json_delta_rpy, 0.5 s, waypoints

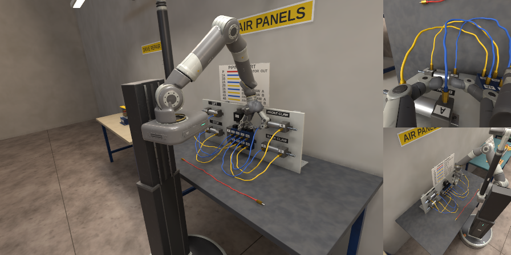R 295 489 265, 25 -8 -97, -92 29 -26, 15, tips 0 -20 158, 30 123 158, 0 18 160, -30 122 159. Base. Camera 689 -680 701, -58 75 -31, 81 58 -10

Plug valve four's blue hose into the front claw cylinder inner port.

{"arm": {"position": {"x": 0.1, "y": -0.1, "z": 0.0}, "grip": 0.04, "thumb": {"thumb_x": 0.0, "thumb_y": 4.4, "thumb_z": 0.0}, "index": {"index_x": 0.0, "index_y": 1.3, "index_z": -0.7}, "middle": {"middle_x": 0.0, "middle_y": -5.0, "middle_z": 0.0}, "ring": {"ring_x": 0.0, "ring_y": 2.1, "ring_z": -2.4}}, "base": {"forward": 0.1, "left": 0.0, "turn_left": 0.0}}
